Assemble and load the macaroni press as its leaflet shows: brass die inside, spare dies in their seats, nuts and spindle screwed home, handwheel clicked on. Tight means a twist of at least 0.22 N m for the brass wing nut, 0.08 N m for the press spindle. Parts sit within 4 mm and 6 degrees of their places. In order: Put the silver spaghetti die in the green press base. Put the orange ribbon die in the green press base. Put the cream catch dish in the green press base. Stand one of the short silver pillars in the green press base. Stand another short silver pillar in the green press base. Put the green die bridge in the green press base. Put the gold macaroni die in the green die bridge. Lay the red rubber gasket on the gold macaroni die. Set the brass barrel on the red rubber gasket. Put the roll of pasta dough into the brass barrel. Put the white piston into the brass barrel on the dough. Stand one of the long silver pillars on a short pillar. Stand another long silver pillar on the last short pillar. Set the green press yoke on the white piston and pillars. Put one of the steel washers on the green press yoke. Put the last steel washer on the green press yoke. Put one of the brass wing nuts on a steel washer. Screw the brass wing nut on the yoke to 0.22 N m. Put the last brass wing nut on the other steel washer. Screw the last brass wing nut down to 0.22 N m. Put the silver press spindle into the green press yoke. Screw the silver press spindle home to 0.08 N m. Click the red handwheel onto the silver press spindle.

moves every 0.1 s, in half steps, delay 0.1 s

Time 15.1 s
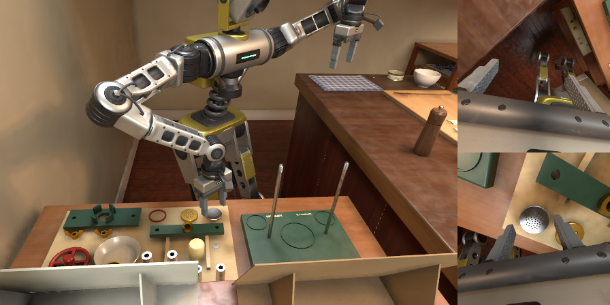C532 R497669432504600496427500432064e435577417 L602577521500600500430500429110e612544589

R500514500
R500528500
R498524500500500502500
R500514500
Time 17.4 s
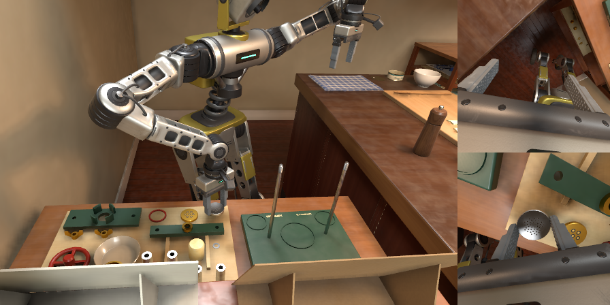C532 R500667433503600496425500434053e439577415 L602577521500600500430500429110e612544589

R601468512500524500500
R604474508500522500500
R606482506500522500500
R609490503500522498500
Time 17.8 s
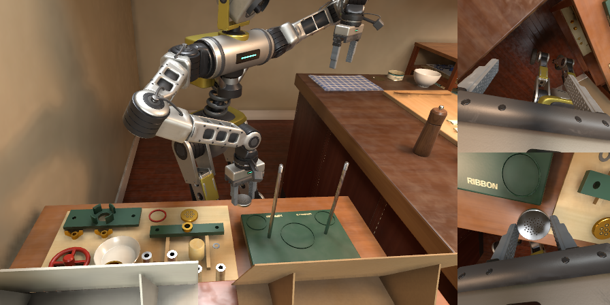C532 R525660435502600495413499451053e467578408 L602577521500600500430500428110e612544589

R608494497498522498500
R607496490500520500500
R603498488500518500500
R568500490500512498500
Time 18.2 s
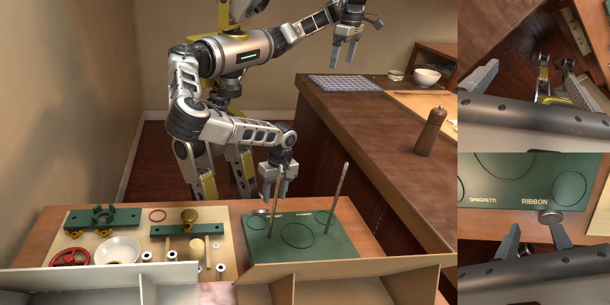C532 R546659434501600495407499464047e483580409 L602577521500600500430500428110e612544589

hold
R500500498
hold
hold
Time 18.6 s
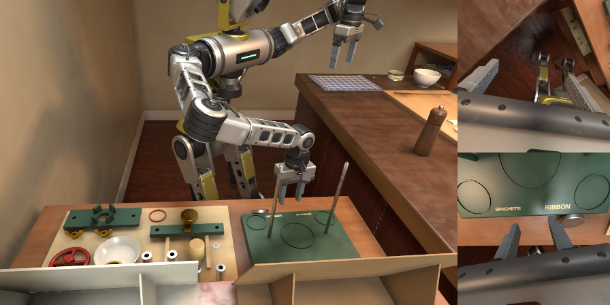C532 R554659433501600495405499469047e490581411 L602577520500600500430500429110e612544589

R490504502488504496500
R477508506477506494500
R469508507471508491500
R466506509469508491500
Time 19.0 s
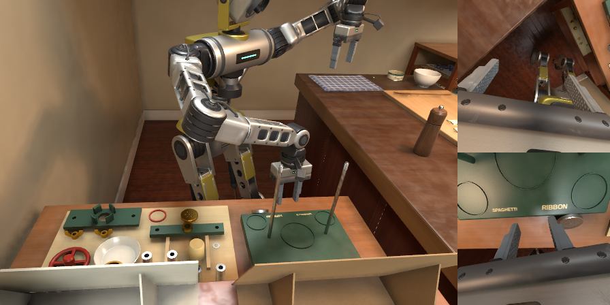C532 R552659434503599486404499471047e490581411 L602577520500600500430500429110e612544589

R464504509467508491500
R464504511467508493514
R464508511467510493500
R464514511467510493504
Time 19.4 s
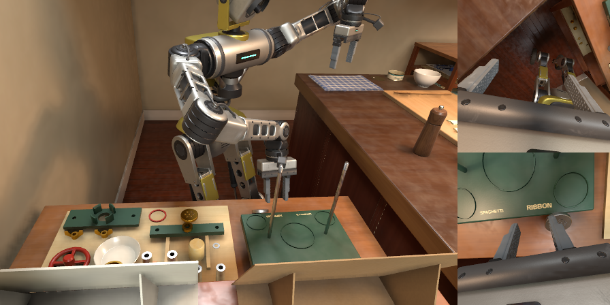C532 R544660436508592462403499478060e491582411 L602577521500600500430500428110e612544589

R464522511469508493500
R468526509470508495500
R472526508472508496500
R475522506476506496500
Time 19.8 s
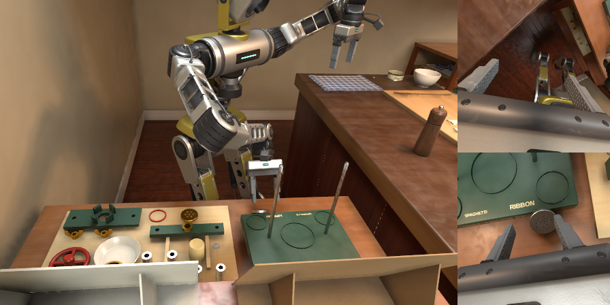C532 R537665438509580441401500484064e497590415 L602577521500600500430500428110e612544589

R485514504486504498500
R496504501494502499500
hold
hold
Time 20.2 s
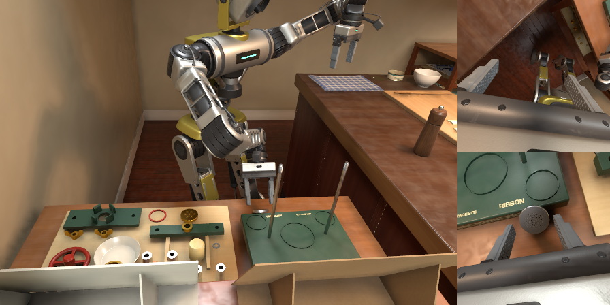C532 R533668439509572431401500488064e501596419 L602577521500600500430500428110e612544589

R502512490504500503500
R501524482506500503500
R500520484
R501512492
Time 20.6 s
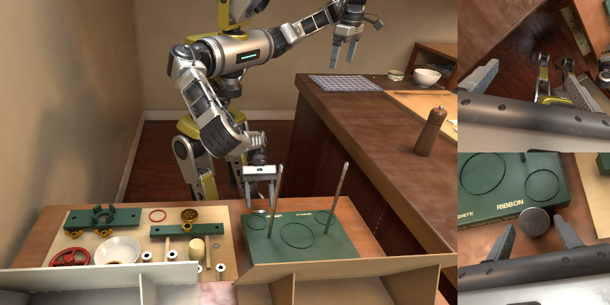C532 R533670437508574433401499488064e499596418 L602577521500600500430500429110e612544589

R501504496
hold
R500500500
R500500500500498500483
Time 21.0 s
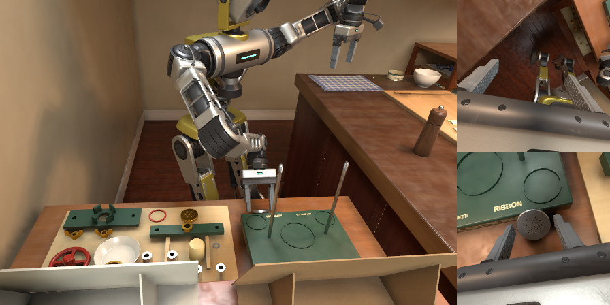C532 R534672436508574433401499488064e499596418 L602577521500600500430500428110e612544589

hold
hold
hold
hold
R500500500500500500493
R500500500500500500504
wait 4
R500482500
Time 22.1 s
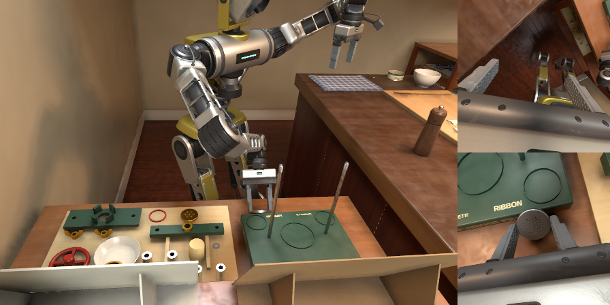C532 R533672436508574433401499487053e499596418 L602577521500600500430500428110e612544589

R506464503504500501500
R533462511514500502500
R560470519526500504500
R574476518530500505500
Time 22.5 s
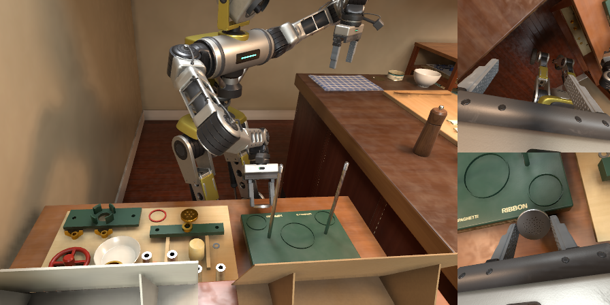C532 R536666437508577437401499487053e499592416 L602577520500600500430500429110e612544589

R578478508530500503500
R580484494532500503500
R584490483534500503500
R589494473532500503500
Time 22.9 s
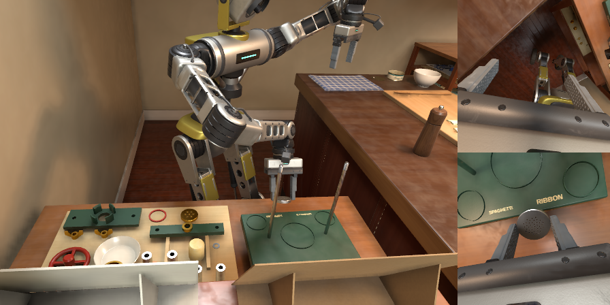C532 R555662438504592460401499487053e502586416 L602577521500600500430500428110e612544589

R589496471532500503500
R584500471532500503500
R575504471530500501500
R561508473524500502500
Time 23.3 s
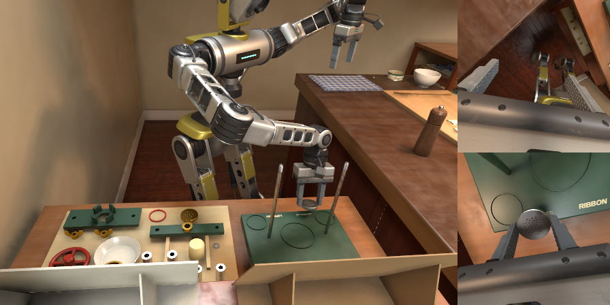C532 R574661431501599484401499487053e509587420 L602577521500600500430500428110e612544589

R548510477518500503500
R526514488510500502500
R509516497
hold
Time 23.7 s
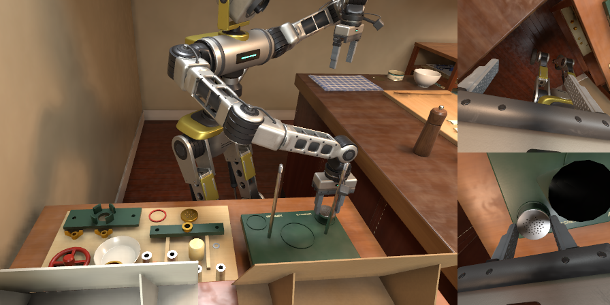C532 R583664427500600496401499487053e514589424 L602577521500600500430500428110e612544589

R498504500
hold
hold
R500504500
R500510500
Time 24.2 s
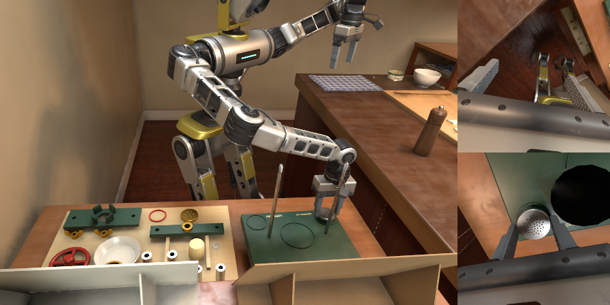C532 R583665427500600495401500487053e514590424 L602577520500600500430500429110e612544589

R500514500
R500512498500500498500
R498506498
hold
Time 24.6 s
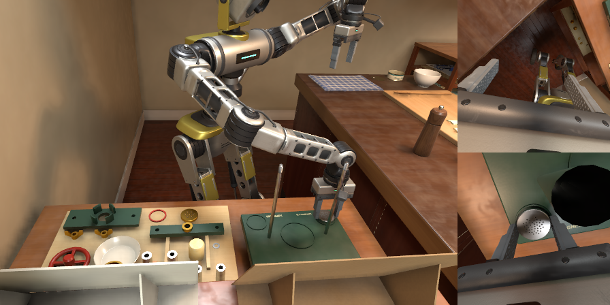C532 R583668427501600495401500487053e514591425 L602577521500600500430500428110e612544589

R500500500
hold
R500500502500500500510
R500500500500500500509
hold
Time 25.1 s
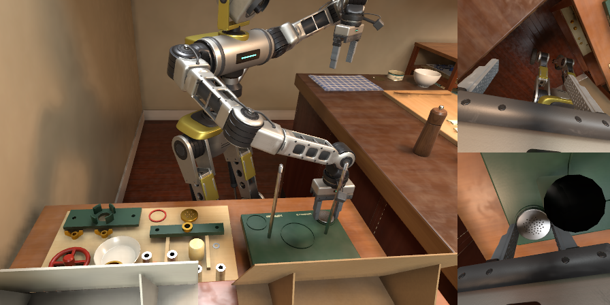C532 R583668427501600495401500487063e513592425 L602577521500600500430500428110e612544589

hold
hold
hold
R496480501
R486462502500502500500
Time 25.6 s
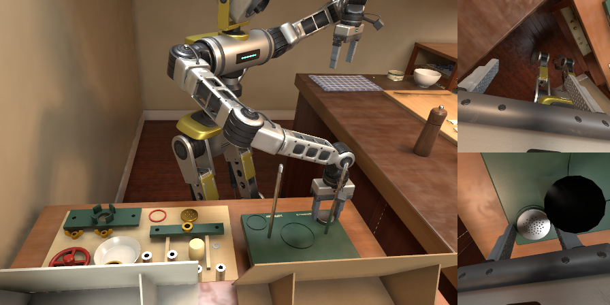C532 R583668427501600495401500487062e514592425 L602577521500600500430500428110e612544589

R453460505500510500500
R418466507498518500500
R399466509498522502500
R396464508498524502500
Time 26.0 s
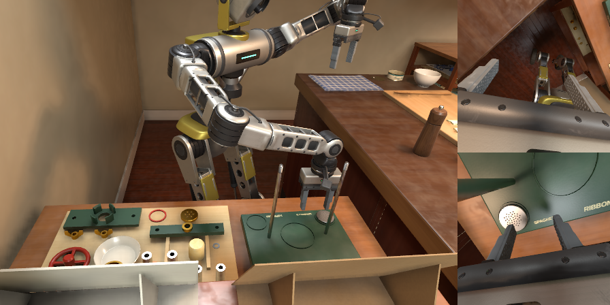C532 R570659429501600494400501496062e504587417 L602577520500600500430500429110e612544589

R394464506498524502500
R394464502498524502500
R393466496498522502500
R394464492500520502500
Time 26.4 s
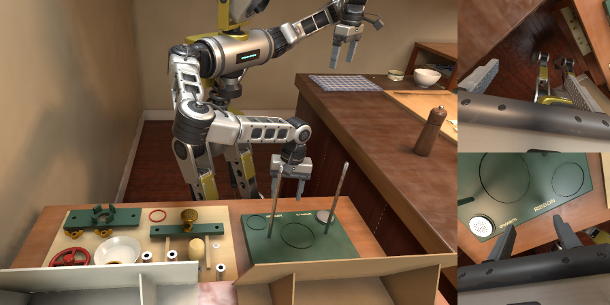C532 R547651430500600492401501514062e484582410 L602577521500600500430500428110e612544589

R395464484500520502500
R396466476498522502500
R397470470498522502500
R396474466498522502500
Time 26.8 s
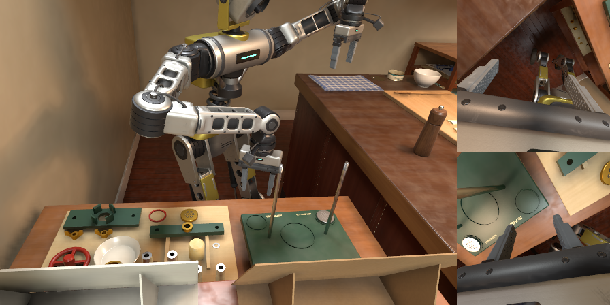C532 R524644426498600491404501529062e461577408 L602577521500600500430500428110e612544589

R397478462497524504500
R400484456499524504500
R405498449500520502500
R408514443498518502500
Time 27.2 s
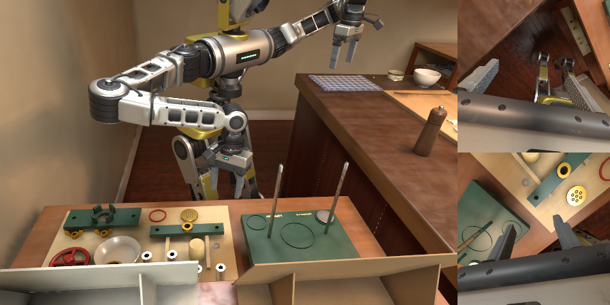C532 R502639417495599490411500545062e436574416 L602577521500600500430500428110e612544589

R413530438498516502500
R421542437498516502500
R427548434498518502500
R430552432497520504500
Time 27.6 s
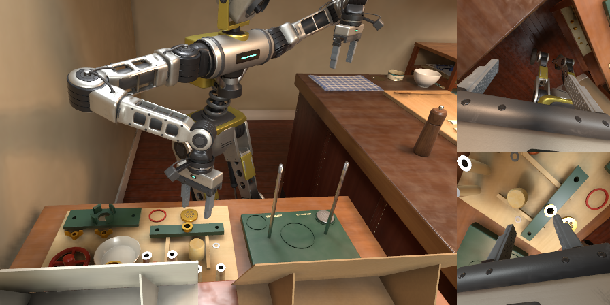C532 R483647403493599490417500556062e421572426 L602577521500600500430500428110e612544589

R432556433497518504500
R435558433498518502500
R439560436498516500500
R445558439498514502500
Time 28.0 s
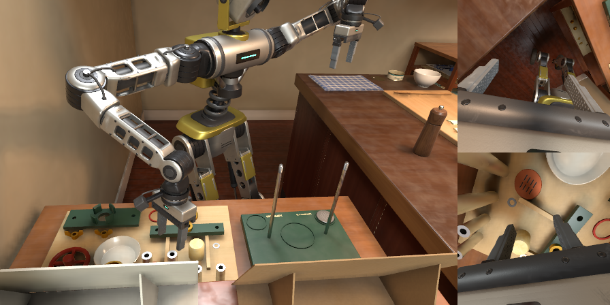C532 R468659389490599490426500568062e419572428 L602577521500600500430500428110e612544589

R457546451498512502500
R471532467498508500500
R484514483
R497504495
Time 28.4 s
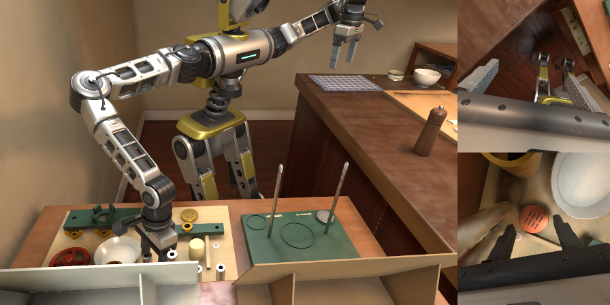C532 R460668379489599490432500573062e422574426 L602577520500600500430500428110e612544589

hold
R500500500
R500502500
R500514500
R500526500
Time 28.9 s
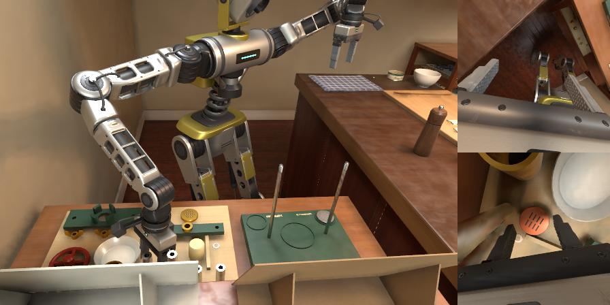C532 R460669379489599489432500573062e422574426 L602577521500600500430500428110e612544589

R500524502
R500514500
R500506500
hold
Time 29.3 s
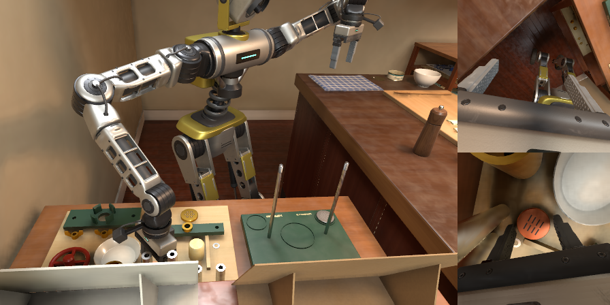C532 R460673379489599489432500573062e424575424 L602577521500600500430500428110e612544589

hold
R500500500500500500485
hold
hold
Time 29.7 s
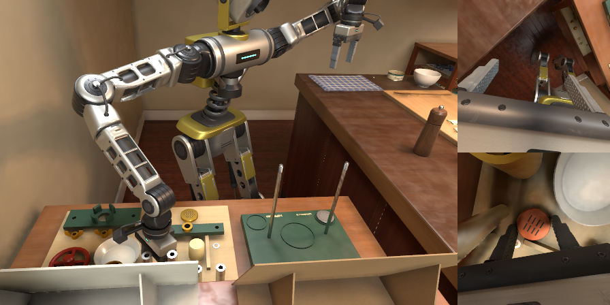C532 R460674379489599489432500573053e424575424 L602577521500600500430500428110e612544589

hold
R500500500500500500493
R500500500500500500504
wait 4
R500482500
R503462505500498500500
R516450527500490500500
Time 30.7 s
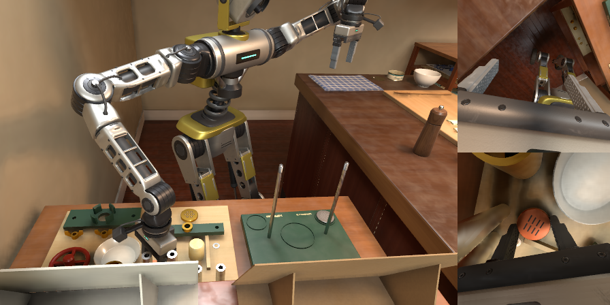C532 R460671379489599489431500573053e423575425 L602577520500600500430500428110e612544589

R530444551500482500500
R541442563500478500500
R546446568502474500500
R554450569502472500500
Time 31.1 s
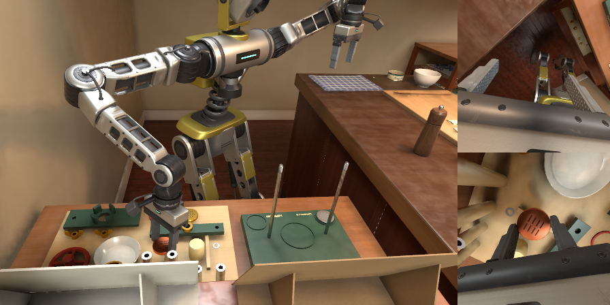C532 R467659390491599488422500562053e418571429 L602577521500600500430500428110e612544589

R560456568500474500500
R569472563500474500500
R580490557500472500500
R587504550502470500500
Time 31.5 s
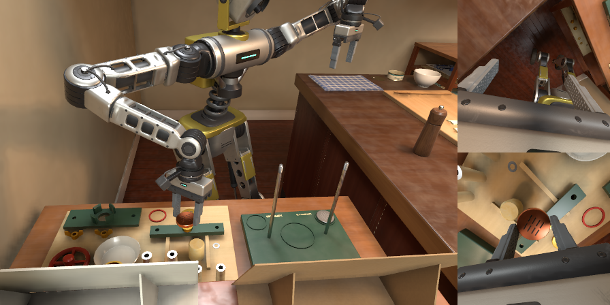C532 R481651405493599486411500545053e418571429 L602577521500600500430500428110e612544589

R591510542502468500500
R594516533500468500500e577528449
R597520529500470498500e586526453
R591522524500472498500
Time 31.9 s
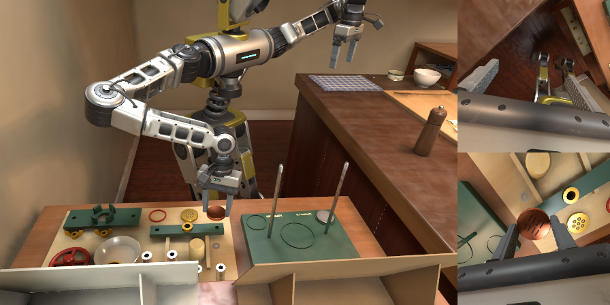C532 R501654413496599485403500522053e432577418 L602577520500600500430500429110e612544589

R585524523500474500500
R581528523500472500500
R576528520500468500500
R564524516500472498500
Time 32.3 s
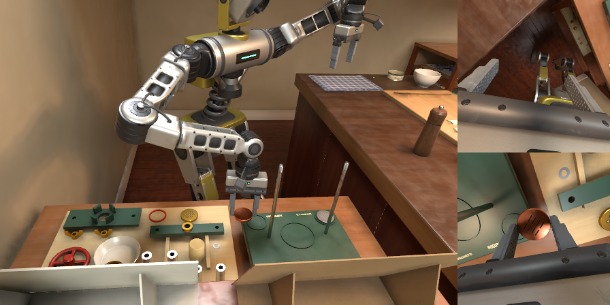C532 R522661419500599485400500498053e455585410 L602577520500600500430500428110e612544589

R550520514500478498500
R527520508
R508518501500496500500
R500510500
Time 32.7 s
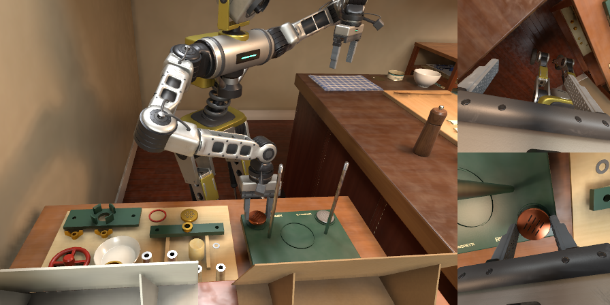C532 R529665420502599485401500488053e462588410 L602577521500600500430500429110e612544589

hold
hold
hold
R500502500
R500506500
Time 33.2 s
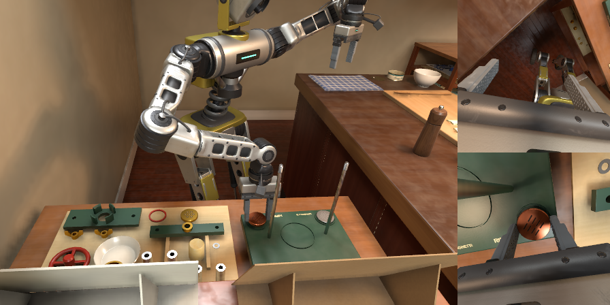C532 R529666421502599485401500487053e462588410 L602577520500600500430500429110e612544589

R500510500
R500510500
hold
hold
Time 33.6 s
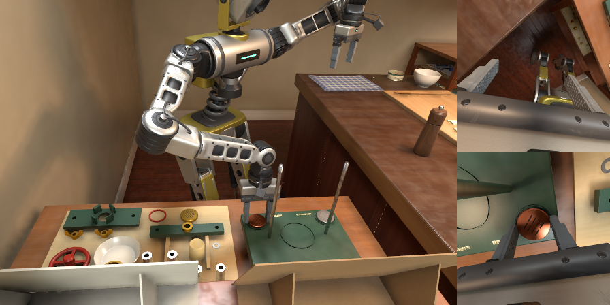C532 R529668421502599485401500487053e463589410 L602577520500600500430500428110e612544589

hold
R500500500500500500510
R500500500500500500509
hold
hold
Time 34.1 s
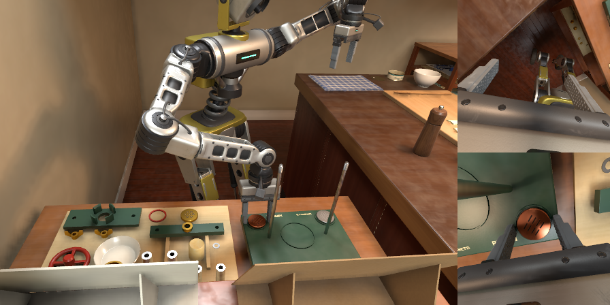C532 R529668421502599485401500487062e463589410 L602577521500600500430500428110e612544589

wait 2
R498482500
R492464499500502500500
R462462496503508494500
R430470493504516490500
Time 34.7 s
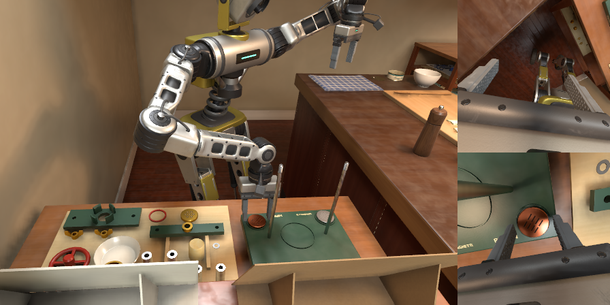C532 R528664420502599485401500488062e461588410 L602577521500600500430500428110e612544589

R410474492504522488500
R406472491504522486490
R407472489504520486500
R405474489504518488473
